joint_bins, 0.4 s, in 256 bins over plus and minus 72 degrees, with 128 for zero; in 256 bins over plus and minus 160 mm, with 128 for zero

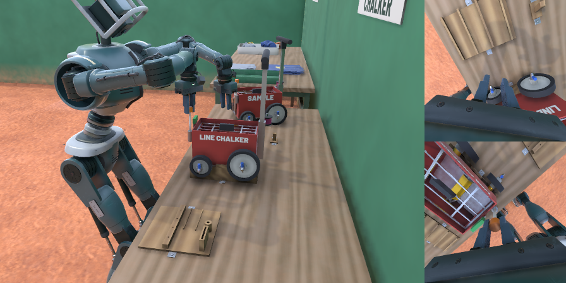R joints 102 8 -90 104 -78 90 121, 342 44 1029, 0 -2 -100, -42 -91 1, 20. L joints 111 70 -116 111 -90 82 101, 420 352 960, 4 7 -100, 87 -50 1, 26. Torso joints 399. Base. Camera 786 -1250 1459, -24 89 -38, 97 26 0

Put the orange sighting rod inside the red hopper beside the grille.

127 128 127 128 127 127 128 1 128 128 128 128 128 128 128 60 128 128 128 128
